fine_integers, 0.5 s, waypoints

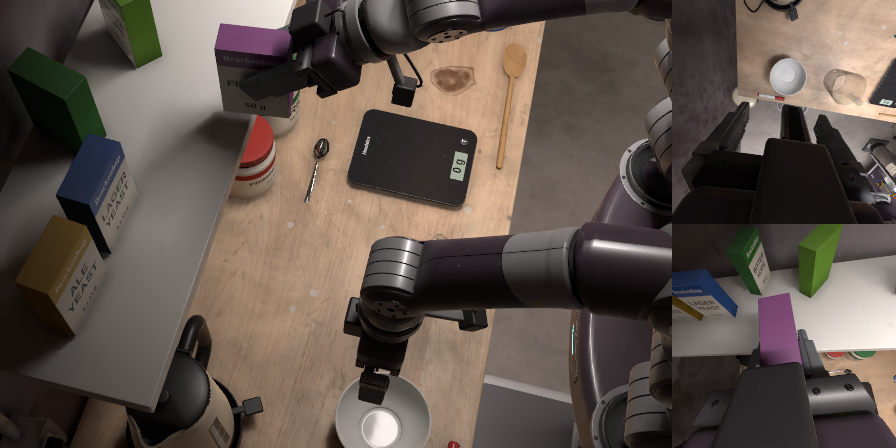R 590 -8 638, 78 9 -62, 12 -99 0, 39. L 395 189 409, 0 0 -100, 0 -100 0, 94. Camera 397 540 1397, 8 -45 -89, -97 -24 3
58980,-797,63850,-27734,-1647,-13514,3853,39503,18937,40922,-31415,1,24,9400

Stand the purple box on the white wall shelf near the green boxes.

64600,-240,61961,-27689,-1646,-13605,3495,39532,18945,40909,-31415,2,18,9400
